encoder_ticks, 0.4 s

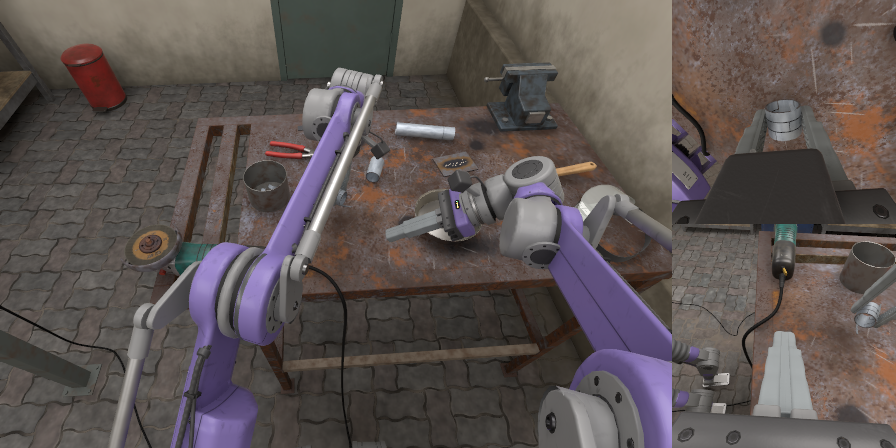R joints 21 6 113 56 97 75, 396 -135 131, 9 81 -58, 99 -11 0, 0. L joints -22 48 81 -6 94 78, 558 -44 64, -17 12 -98, 81 -55 -21, 35. Torso joints 279. Camera 32 -5 665, 59 -4 -80, -7 -100 0
2284,2121,3330,2682,3157,2904,0,1799,2592,2971,1984,3119,2936,35,279

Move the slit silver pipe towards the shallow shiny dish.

2284,2121,3330,2683,3157,2904,1,1785,2602,3017,2015,3123,3099,25,279
